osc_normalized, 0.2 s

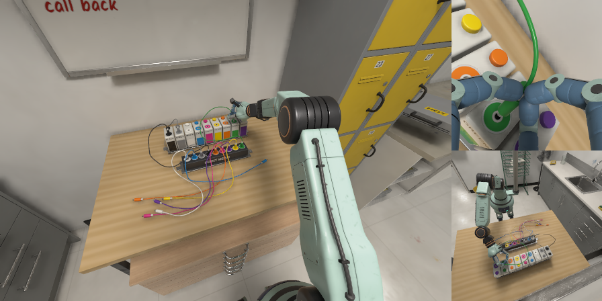R 793 -102 153, 81 29 -50, 42 -90 15, 2, tips 0 -12 134, 6 3 132, -5 5 132. Base. Camera 49 184 647, 68 -23 -70, -32 -95 0

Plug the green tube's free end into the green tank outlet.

[-0.003, 0.001, -0.010, 0.000, 0.000, 0.000, 1.00, 0.000, 0.000, 0.000, 0.000, 0.000, 0.000, 0.000, 0.000, 0.000, 0.000, 0.000, 0.000]
